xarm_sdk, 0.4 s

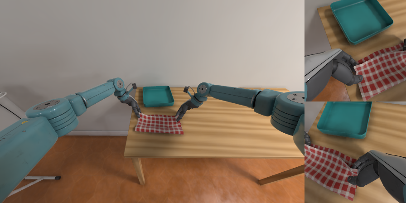R 561 -146 31, -55 54 -64, 73 -5 -68, 22, tips 16 28 124, 21 66 125, 4 65 125. L 588 79 31, -61 -46 -64, -74 4 67, 23, tips 15 -28 124, 21 -66 125, 4 -65 125. Base. Head 0 43. Camera 173 0 531, 73 0 -68, 0 -100 0
right.set_servo_cartesian([561.3, -146.4, 31.5, -133.3, -21.7, 64.9])
right.set_gripper_position(194)
right.move_thumb(15.6, 28.3, 124.2)
right.move_index(21.2, 65.5, 125.5)
right.move_middle(3.8, 64.8, 125.1)
left.set_servo_cartesian([587.8, 78.9, 31.1, 133.7, -21.4, -72.3])
left.set_gripper_position(199)
left.move_thumb(15.3, -27.9, 124.2)
left.move_index(20.9, -65.8, 125.0)
left.move_middle(4.4, -65.0, 125.1)
base.move(0.0, 0.0, 0.0)
head.move(0.1, 43.1)

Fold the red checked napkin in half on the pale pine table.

right.set_servo_cartesian([572.6, -150.0, 26.7, -137.7, -22.7, 66.7])
right.set_gripper_position(222)
right.move_thumb(15.5, 28.4, 124.2)
right.move_index(21.3, 65.4, 125.5)
right.move_middle(3.8, 72.6, 127.0)
left.set_servo_cartesian([597.6, 82.5, 26.8, 138.0, -23.2, -74.0])
left.set_gripper_position(222)
left.move_thumb(15.2, -27.6, 124.3)
left.move_index(20.9, -65.7, 125.0)
left.move_middle(4.0, -70.6, 126.4)
